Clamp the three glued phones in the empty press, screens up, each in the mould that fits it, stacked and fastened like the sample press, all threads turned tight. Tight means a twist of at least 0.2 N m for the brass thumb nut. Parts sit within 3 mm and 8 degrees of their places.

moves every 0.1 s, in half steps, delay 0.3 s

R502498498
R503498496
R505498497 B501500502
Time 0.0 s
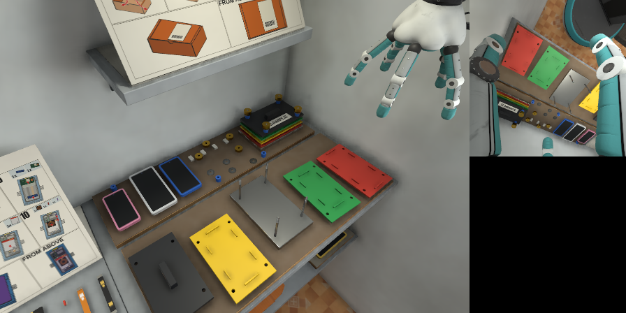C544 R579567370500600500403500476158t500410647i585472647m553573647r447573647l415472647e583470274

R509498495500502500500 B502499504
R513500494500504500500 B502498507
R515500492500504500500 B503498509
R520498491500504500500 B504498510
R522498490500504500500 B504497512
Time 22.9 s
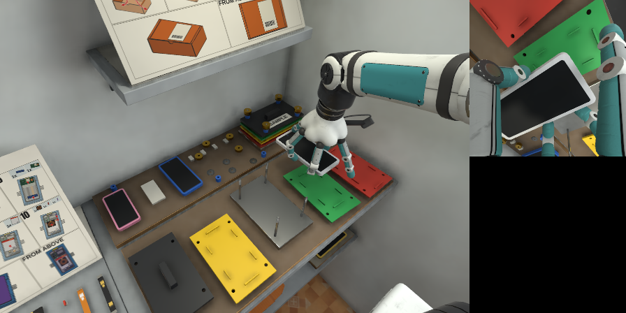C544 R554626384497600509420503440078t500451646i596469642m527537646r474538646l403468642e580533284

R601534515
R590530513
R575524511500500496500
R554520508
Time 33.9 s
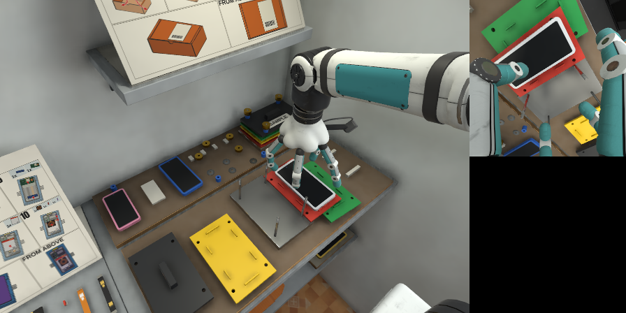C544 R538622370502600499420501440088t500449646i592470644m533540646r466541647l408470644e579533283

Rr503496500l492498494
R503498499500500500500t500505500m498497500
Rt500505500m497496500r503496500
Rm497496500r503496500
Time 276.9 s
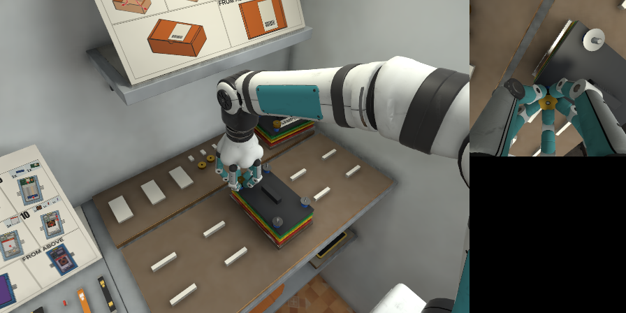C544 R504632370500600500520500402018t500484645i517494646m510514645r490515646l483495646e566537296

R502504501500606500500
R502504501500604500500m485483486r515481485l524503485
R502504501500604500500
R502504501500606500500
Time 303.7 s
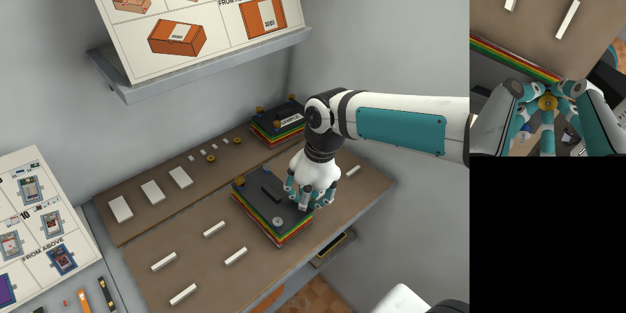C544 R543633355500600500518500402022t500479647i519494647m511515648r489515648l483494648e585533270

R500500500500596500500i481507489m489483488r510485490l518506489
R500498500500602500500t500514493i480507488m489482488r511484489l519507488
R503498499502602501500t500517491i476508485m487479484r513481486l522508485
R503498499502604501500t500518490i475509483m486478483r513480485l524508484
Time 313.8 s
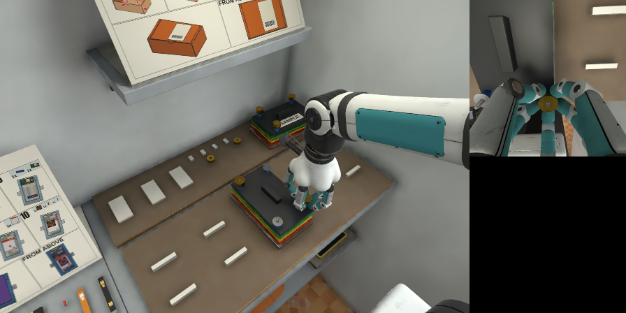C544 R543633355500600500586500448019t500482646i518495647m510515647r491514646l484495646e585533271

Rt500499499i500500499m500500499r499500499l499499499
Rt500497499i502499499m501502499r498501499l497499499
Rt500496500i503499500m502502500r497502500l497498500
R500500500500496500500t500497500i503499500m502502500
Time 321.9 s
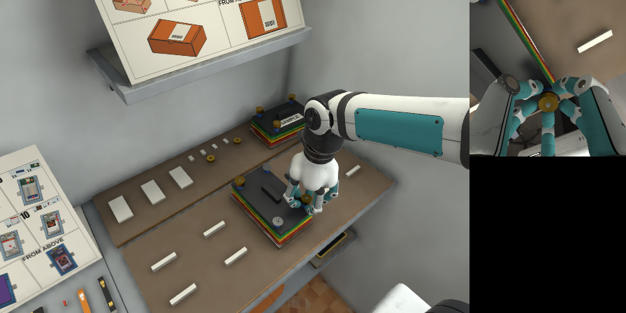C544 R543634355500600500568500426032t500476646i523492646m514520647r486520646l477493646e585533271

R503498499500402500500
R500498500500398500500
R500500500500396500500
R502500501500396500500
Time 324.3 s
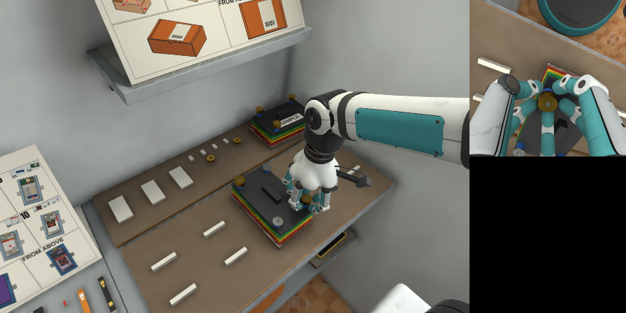C544 R543634355500600500402500480032t500476646i523492646m514519646r486519647l477493647e585533271

R503500499500396500500t500504500m497496500r503496500l505501500
R501500498500420500500t500504500i496501500m497496500r503496500l505502500
R500500500500462500500t500504500i496501500m497496500r503496500l506502500
R502498501500490500500i496501500m497496500r503495500l506502500
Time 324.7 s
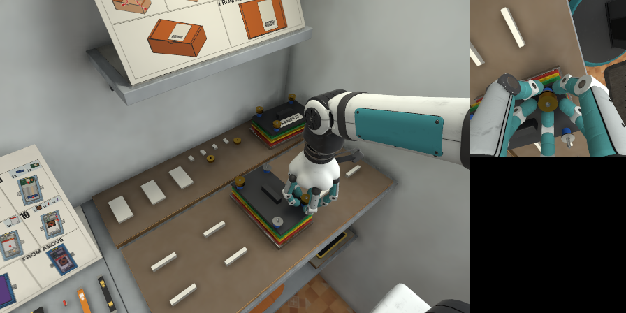C544 R543634355500600500452500412029t500477646i522493646m513518647r487518647l479493647e585533271

Rt500499500i501500500m498498500r501499499l504501499
Rt500507497i492503496m494492495r507491494l510503494
R502500501500524500500t500512493i485505491m491486490r511486489l516505489
R502500501500564500500t500514493i483506490m489485489r512484489l518506488
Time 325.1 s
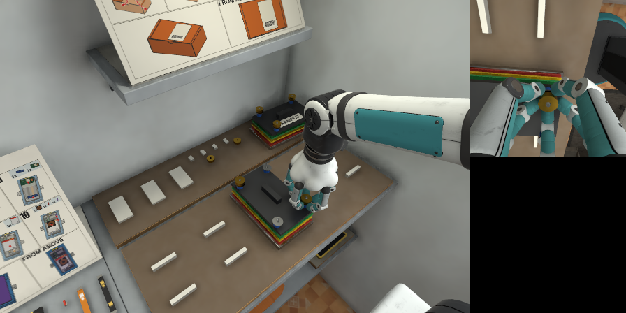C544 R543634355500600500478500402022t500480647i519494647m511515648r489515648l483495648e585533271

R503498499500594500500t500512493m489486489r510484489
R503498499500604500500m488486489l518503490
R503498499502604501500t500512493i483509489m487485488r511483488l520502488
R503496499502604501500t500513492i482510488m486484487r512482487l521503487
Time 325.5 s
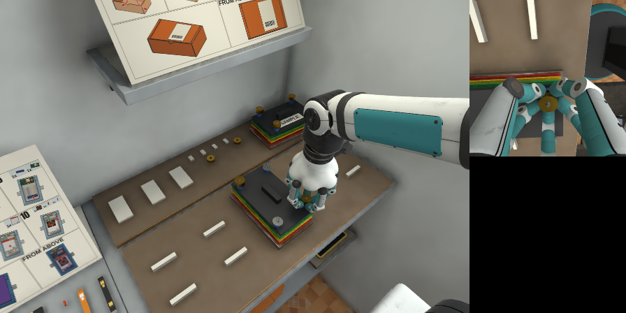C544 R543634355500600500457500410019t500482646i518493646m511513647r491514646l484496646e585533271

R503496499499604502500t500514492m485484486l522502487
R503498499499604502500t500515492i480511487m484483485r513480485l524503485
R501498498500604500500t500516491i479512486m483482484r514479484l525503484
R501496498500604500500
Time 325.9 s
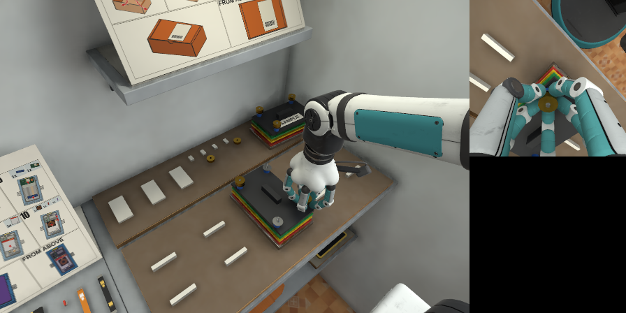C544 R543634355500600501406500466019t500482646i517492645m511513646r490514646l484497646e585533271

R501496498500604500500r514480484l525502484
R501496498500604500500i480512486
R501496498500604500500
R501496498502606501500
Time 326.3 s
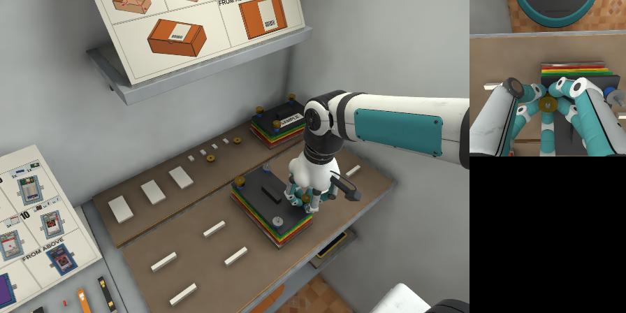C544 R543634355500600500409500542018t500482646i517493645m510513646r490513646l484496646e585533271

R501496498502606501500
R501496498501604503500
R498496499499604502500
R498496499500604500500
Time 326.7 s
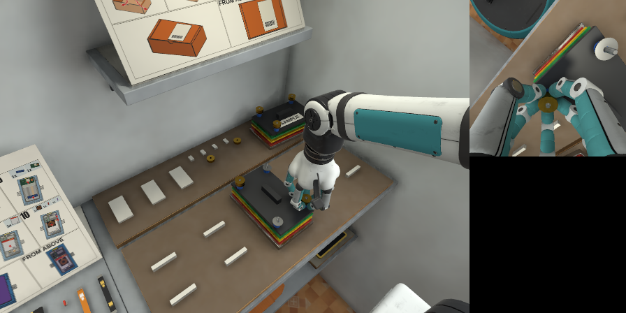C544 R543634355501600500465500594018t500482646i517493645m510513646r490513646l484496646e585533271

R500496500500604500500i481514486m482482484l526500484
R500496500502606501500
R500496500500606500500m481483484l526498484
R498496499500582500500m480485484r511478485l527497484
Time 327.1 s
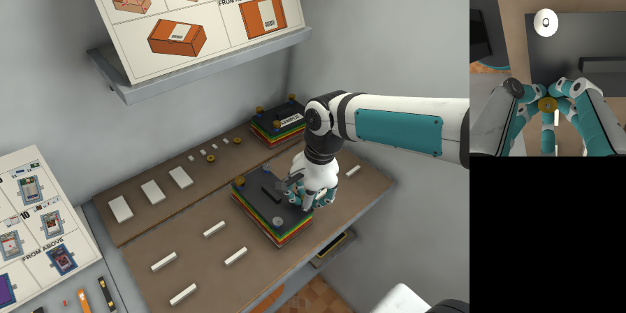C544 R543634355500600500541500591018t500483645i517492645m512512646r491514646l484497646e585533271

R498494499500540500500m478487485r508479486l526495484
R498492499
Rm476490486r506478487l527493484
hold
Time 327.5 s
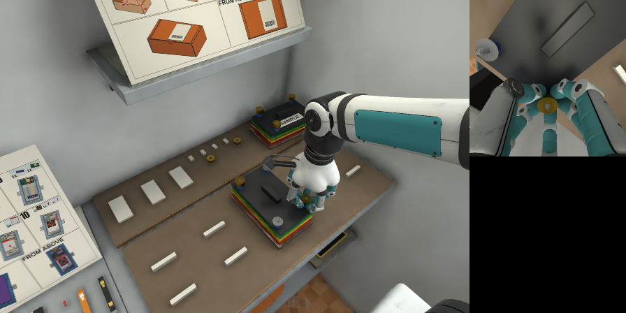C544 R544635355501600500592499540017t500482646i517495645m514509645r495514645l484499646e585533271

Rt500508496i490506494m489493493r504489494l514499493
Rt500501500i499500500m500499500r501500500l500501500
Rt500499500i501500500m501500500r500501500l499500500
R498494499502500501500m500501500
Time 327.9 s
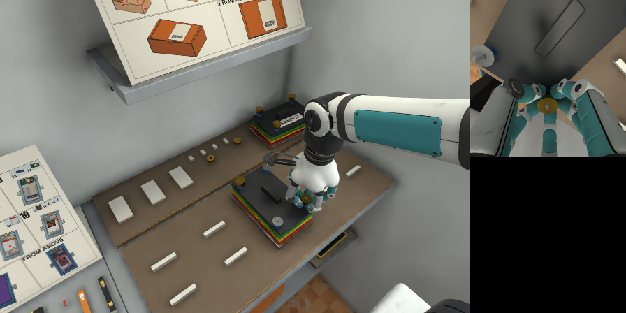C544 R544635355501600500592499539017t500482646i517495645m513509645r494514645l484499646e585533271

R500486500t500499499i500500499r499499499l500498499
R500470500i501500499m499501499r499499499
R496460502500486500500t500496500i504499500m501503499r498501499l498497499
R490462508498464499500t500497500r498501498
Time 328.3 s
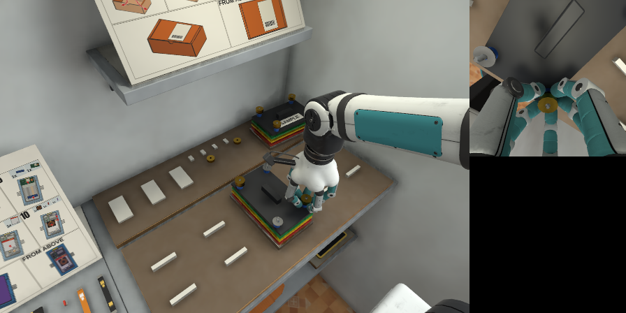C544 R543634355500600500592499539022t500480647i519495646m516511646r493517646l481500647e585533271

R486472510498452499500i502499501m501504500r496503500l496497500
R485484509498452499500t500499500i501499501m499505501r496502501l497497501
R479490511500446500500r496502502l498497501
R471494513499434502500m499504501r497501501l499497500
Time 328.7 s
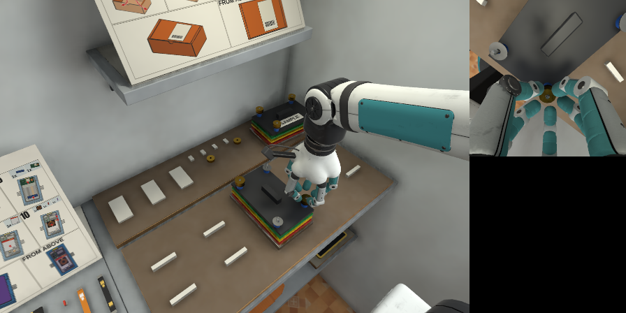C544 R542627356501600500587499550026t500477646i521494645m516513645r492518645l480497646e586533270

R466496514499424502500t500499501l499498500
R464496516499420502500i501499500m499502501
R463496515499420502500r499500500
R463498515499420502500
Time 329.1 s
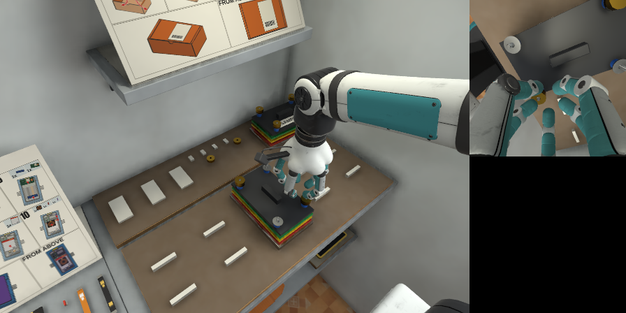C544 R536625359500600500552500585031t500476646i523493646m515518646r487520646l477493646e583533275

R462498516501418503500
R462498516501418503500
R463498515501420503500
R461498514501420503500
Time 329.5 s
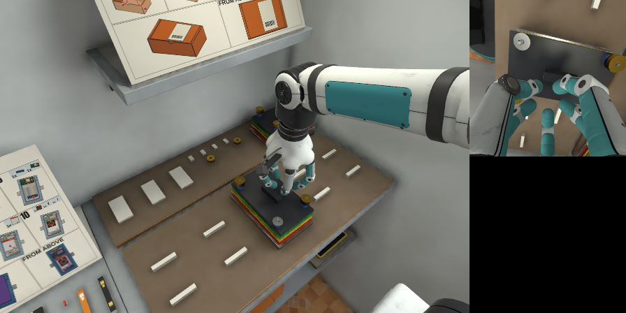C544 R529624361500600499502501600033t500475647i523492646m514520647r486520646l477493646e581533279

R464498513501420503500
R464498513502420501500
R468500511503426502500
R474500508502438501500
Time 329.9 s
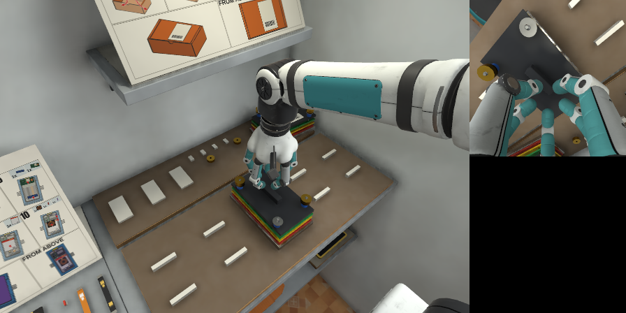C544 R520624365499600499444500583033t500475647i523492646m514520647r486520646l477493646e576534285

R477500507502442501500
R476502509502436501500
R474506508502430501500
R475508506503424499500
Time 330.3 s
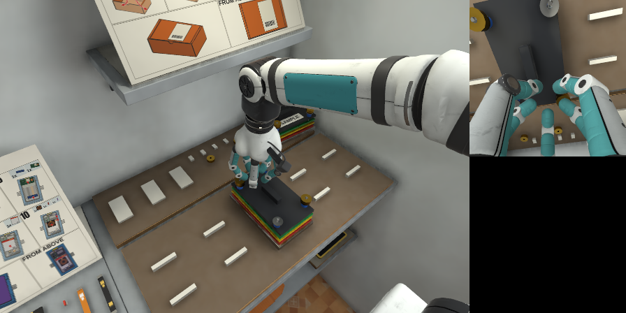C544 R512624367499600499407499537033t500475647i523492646m514520647r486520646l477493646e572535290

R480510506501428498500
R485510505501438498500
R492510502501458498500
R497502501500480500500
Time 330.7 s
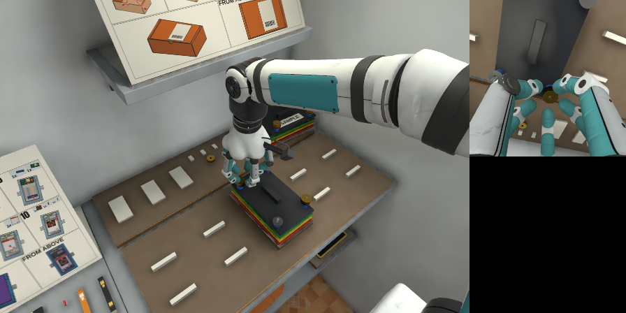C544 R506626369499600500400499490033t500475647i523492646m514520647r486520646l477493646e569536293

hold
hold
hold
hold
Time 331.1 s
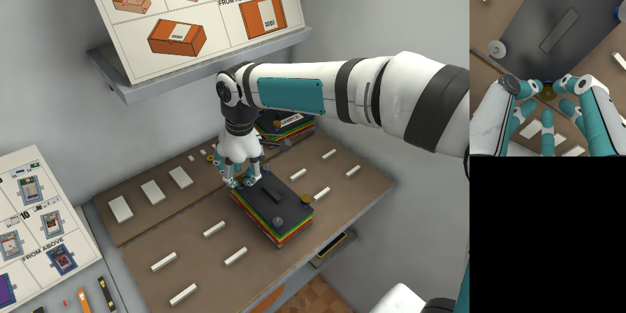C544 R504628370500600500409500458033t500475647i523492646m514520647r486520646l477493646e567537295

hold
R506498499
hold
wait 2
R502508497
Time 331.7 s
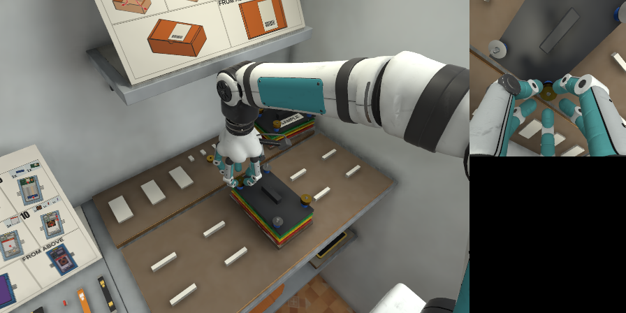C544 R504628370500600500409500459033t500475647i523492646m514520647r486520646l477493646e567536295

R503518495
R504522498
R503520499t500503499i499500500m499498499r501499500l501500500
R503512499t500506499i496501500m497496499r503496500l504501500
R503502499500502500500t500506500m497496500
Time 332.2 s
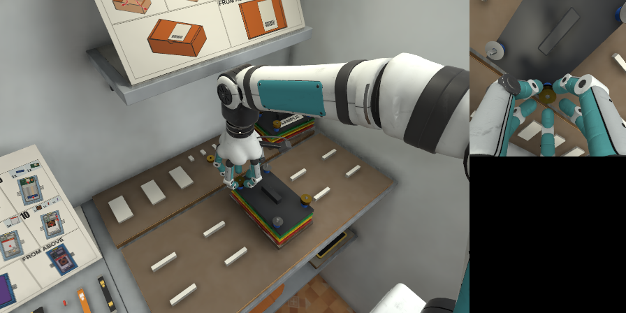C544 R504630369500600500409500459033t500475647i523492646m514520647r486520646l477493646e567537295

Rt500504500i496501500r503496500l505501500
R503498499500508500500t500499500i496501500m498497500r503496500l505501500
R501498498502544501500i496501501m497496500r500499500l505501500
R503498499502584501500i496502501m500499500l501500500
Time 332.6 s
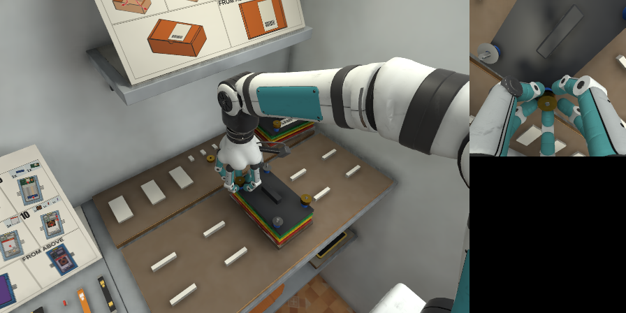C544 R504633369500600500409500459025t500480646i521493646m512517646r488517647l479493647e566537296

R504498498500602500500t500503499i497501498m498497498r502496498l504501498
R503500499500606500500t500510495i488505492m492490492r509487492l514504492
R503500499500606500500t500516492i480508486m486483487r514480486l523506486
R503498499500606500500t500516490i477509483m484481484r515478483l527507482
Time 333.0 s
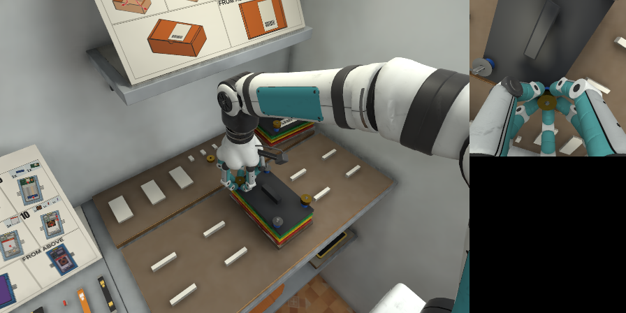C544 R504633369500600500400500491023t500479647i518493648m511515647r489517647l481495648e566537295

R503496499499606502500t500515491i477508485r515479484l526505484
R504496498499606502500
R504496498500606500500l525504484
R504496498500606500500l525503484
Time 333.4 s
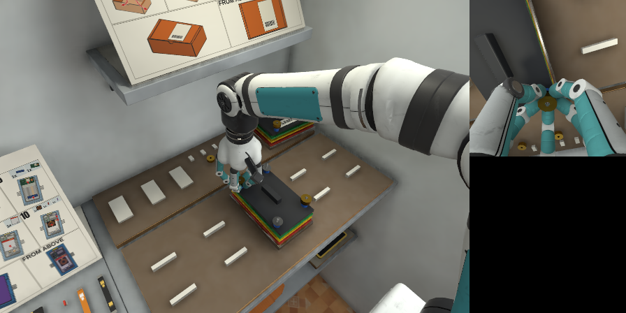C544 R504633369501600500424500565018t500483645i516494646m511512645r490515646l482497646e566537296

R504496498502604501500
R504496498502604501500
R504496498500606500500m482483485
R504496498499606502500
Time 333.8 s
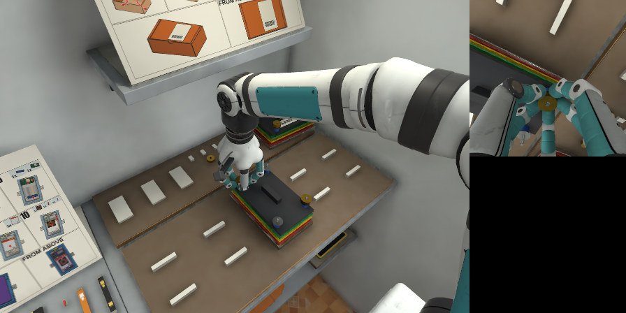C544 R504633369500600500493500600018t500483645i516494646m512512645r491515646l483497646e566537296

R504496498499606502500
R504496498500606500500r513479485l525502485
R504496498500606500500
R502496497500606500500
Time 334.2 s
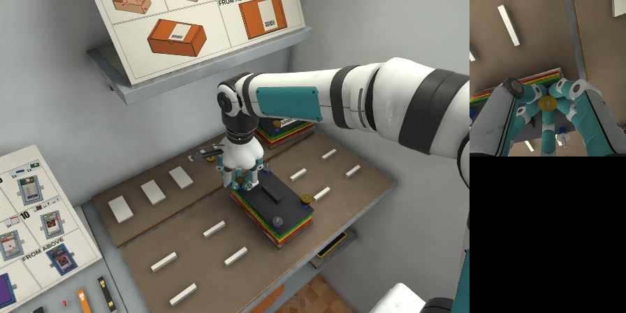C544 R504633369500600500565500576018t500483645i517494646m512512646r491515646l483497646e566537296

R502496497500606500500t500511494i483506490m487488490r509485490l518502490
R501496498500606500500t500503499i495502498m496497498r503496498l505501498
R501496498500598500500t500499500i501500500m500501500r500501500l500501500
R501498498500562500500m500501500l499500500
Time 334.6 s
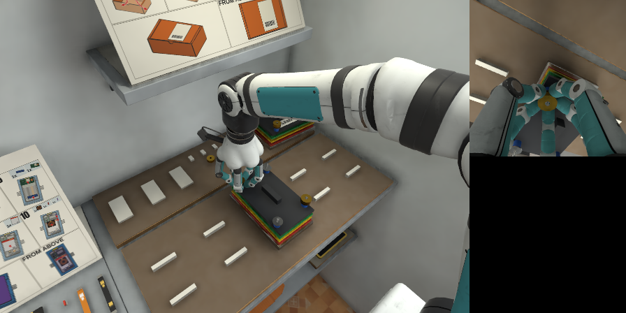C544 R504633369500600500600500506018t500482645i517494646m512512645r491514646l483496646e566537296

Rm500501499r499500499
R503498499t500500499i500500499r499500499l500499499
Rt500498499i502500499m500502499r498502499l498498499
Rt500497499r498502500
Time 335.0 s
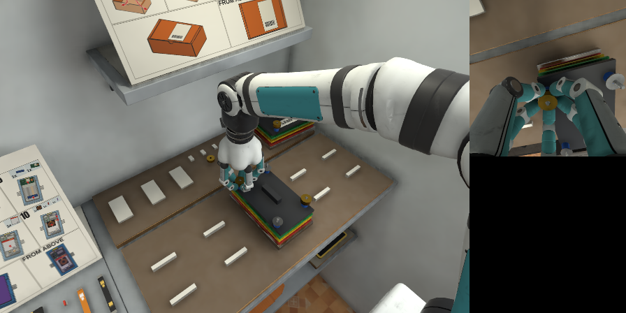C544 R504633369500600500583500444022t500480646i519493647m514513646r491516646l481497647e566537296

R503498499502494501500t500498500m500502500
R503498499500458500500t500500501m500501500
R503498499500418500500t500500501i501500501m500502501r498501501l498499501
R503498499500398500500t500499501i502500501m500503501l499498501
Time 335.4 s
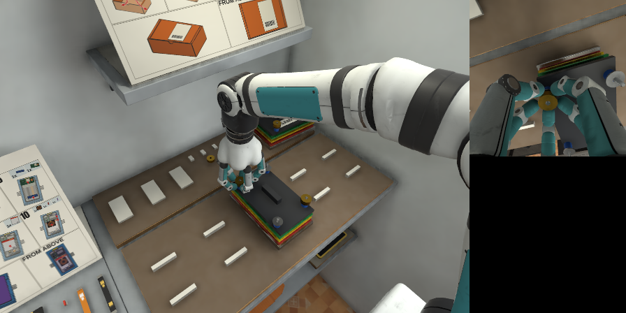C544 R504633369500600500582500443026t500478645i520493646m514515645r489517646l479495646e566537296

R503498499500396500500r498501501
R503498499500396500500r499501500
R503498499500396500500l499499500
R503498499500396500500m500501500
